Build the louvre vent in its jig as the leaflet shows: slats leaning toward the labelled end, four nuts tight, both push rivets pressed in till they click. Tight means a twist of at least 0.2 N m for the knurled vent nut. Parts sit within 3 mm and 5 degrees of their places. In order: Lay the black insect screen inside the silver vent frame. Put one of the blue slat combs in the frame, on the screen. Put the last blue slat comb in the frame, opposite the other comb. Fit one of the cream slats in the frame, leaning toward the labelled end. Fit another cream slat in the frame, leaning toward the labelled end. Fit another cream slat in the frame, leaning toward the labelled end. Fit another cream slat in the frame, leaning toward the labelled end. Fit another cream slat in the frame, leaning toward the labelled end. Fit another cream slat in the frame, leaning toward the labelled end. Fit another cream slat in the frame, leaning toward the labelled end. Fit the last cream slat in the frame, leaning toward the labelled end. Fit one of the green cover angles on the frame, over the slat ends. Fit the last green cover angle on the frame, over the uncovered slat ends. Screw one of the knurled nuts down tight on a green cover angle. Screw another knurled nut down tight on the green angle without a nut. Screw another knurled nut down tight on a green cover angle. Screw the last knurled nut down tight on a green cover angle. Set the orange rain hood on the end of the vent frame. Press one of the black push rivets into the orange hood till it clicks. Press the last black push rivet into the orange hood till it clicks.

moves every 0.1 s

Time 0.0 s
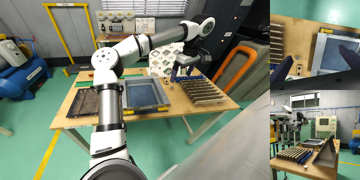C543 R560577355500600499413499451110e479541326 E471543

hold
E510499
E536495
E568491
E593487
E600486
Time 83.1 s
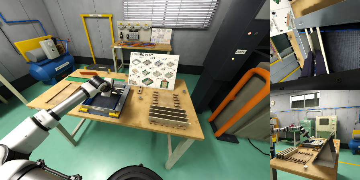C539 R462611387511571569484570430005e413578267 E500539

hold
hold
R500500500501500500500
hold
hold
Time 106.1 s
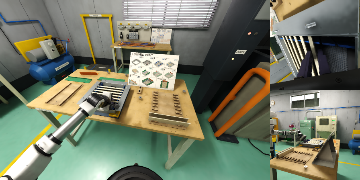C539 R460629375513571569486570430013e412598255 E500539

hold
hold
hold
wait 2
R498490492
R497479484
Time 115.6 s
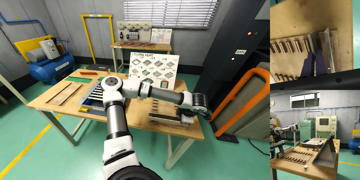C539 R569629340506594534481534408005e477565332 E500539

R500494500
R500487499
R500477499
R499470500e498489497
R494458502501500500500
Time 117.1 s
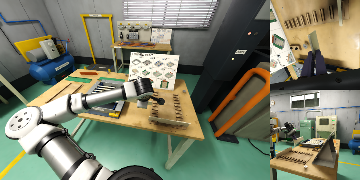C539 R513605352509584553483554418005e424568292 E500539

R432500515507499499500
R432499515507499500500
R432499516508499500500
R432500515508500499500
R433500515507500499500
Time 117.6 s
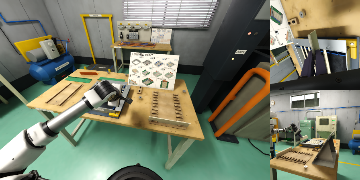C539 R475605361511575565484566426005e412583260 E500539

R441502513506499500500
R452506510505499500500
R470513506e501521483
R485518503502500500500
R496513502
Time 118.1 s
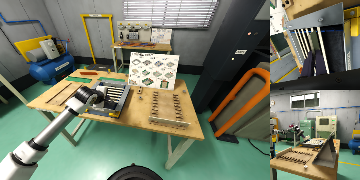C539 R457611364511571570485571431005e411594247 E500539

hold
hold
hold
hold
R500508500
R500517500
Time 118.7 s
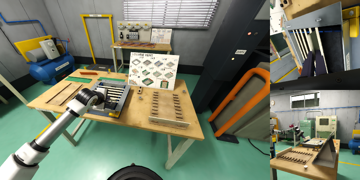C539 R457614365511571570485571431005e412595246 E500539

R501519500
R502514499
R501510498499501499500
R499508497499501498500
R498509494
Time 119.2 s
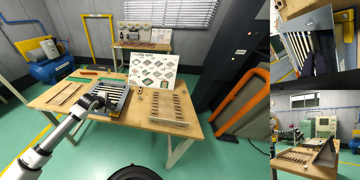C539 R457620364513571569486571431005e412600245 E500539

R498510492500500499500
R499512495
R500512502
R501513508
R502514511
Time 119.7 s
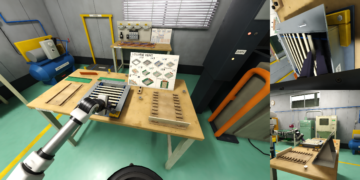C539 R457625364514570570486571431007e413603243 E500539

R502514512
R502513512
R502509508
hold
hold
R500500500500500500500
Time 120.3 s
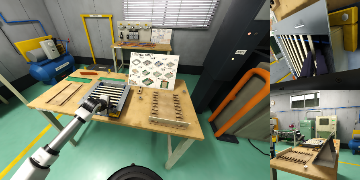C539 R458629368513571569486571431007e414605247 E500539

hold
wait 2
R501501501500500500510
R501501501500500500506
hold
hold
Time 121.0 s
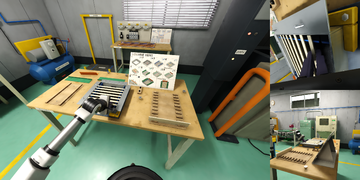C539 R458629368514570570486571431014e414605246 E500539

hold
R499500500
hold
hold
R500500500
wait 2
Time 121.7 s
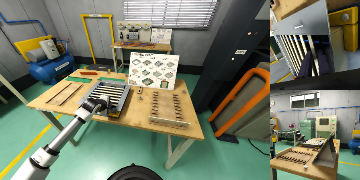C539 R458629368514570570486571431013e414605247 E500539

R499492493499500500500
R498482486
R498469485
R502461488499500500505
R520464491498501500500
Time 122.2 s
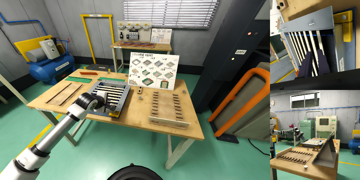C539 R458615362513572569486570430013e412598244 E500539

R541473492496501501500
R557486493494500501500
R563496493493500501500
R566502493493500501500
R566503493494500502500
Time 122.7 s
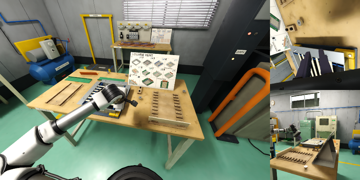C539 R485611359512578561485563423019e412584264 E500539

R566503492494500502500e520478566
R565503490493500501500e527481567
R565502486493500501500
R564501482493500501500
R563503477493500501500
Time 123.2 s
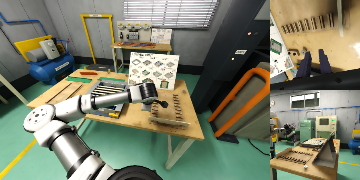C539 R522612352509586551483551416019e427573298 E500539

R561503474493500501500
R560502471494501501500
R559502469494501501500
R558502468493500501500e563491541
R556502469493500501500
